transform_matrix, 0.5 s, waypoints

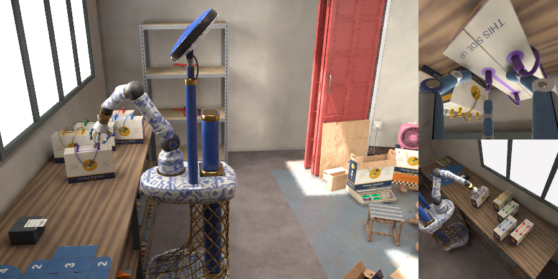R 510 -240 216, 38 -20 -90, 81 54 23, 69, tips 0 -42 145, 37 22 146, -37 21 146. Base. Camera -44 1896 1039, -5 -93 -36, -100 6 -1
matrix: -0.445 0.809 0.383 0.510 0.817 0.542 -0.197 -0.240 -0.367 0.225 -0.902 0.216; gripper: 0.069; thumb: 0.000 -0.042 0.145; index: 0.037 0.022 0.146; middle: -0.037 0.021 0.146
base: 0.000 0.000 0.000

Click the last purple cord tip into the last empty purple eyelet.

matrix: -0.445 0.809 0.384 0.509 0.817 0.542 -0.197 -0.239 -0.367 0.226 -0.902 0.268; gripper: 0.070; thumb: 0.000 -0.043 0.145; index: 0.038 0.022 0.145; middle: -0.038 0.022 0.146
